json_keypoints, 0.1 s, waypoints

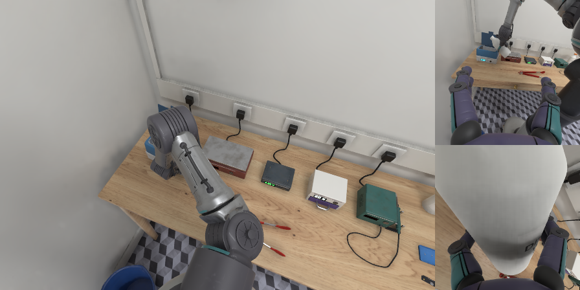R 282 -437 167, 4 -64 -77, -58 -64 51, 66, tips 0 -39 96, 8 37 97, -8 38 97. L 280 81 309, -7 -99 -14, -100 6 8, 83, tips 0 50 96, 8 -49 97, -8 -49 97. Camera 7 -68 876, 21 -54 -81, -93 -37 0
{"right": {"points": [277.1, -359.5, 258.6, 307.1, -409.2, 145.2, 257.6, -464.1, 188.4], "thumb": [0.0, -39.4, 95.7], "index": [7.6, 37.4, 96.6], "middle": [-7.6, 37.8, 97.0]}, "left": {"points": [288.1, 200.1, 325.8, 228.9, 84.3, 313.5, 331.6, 78.6, 305.2], "thumb": [0.0, 50.0, 96.0], "index": [7.6, -49.4, 96.7], "middle": [-7.6, -49.4, 96.7]}}

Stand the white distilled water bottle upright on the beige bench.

{"right": {"points": [268.0, -327.9, 240.6, 324.6, -388.9, 147.2, 276.6, -433.9, 174.6], "thumb": [0.0, 4.0, 83.3], "index": [7.6, 1.0, 88.7], "middle": [-7.6, 2.3, 90.1]}, "left": {"points": [288.1, 200.1, 326.4, 228.9, 84.3, 314.2, 331.7, 78.6, 305.9]}}
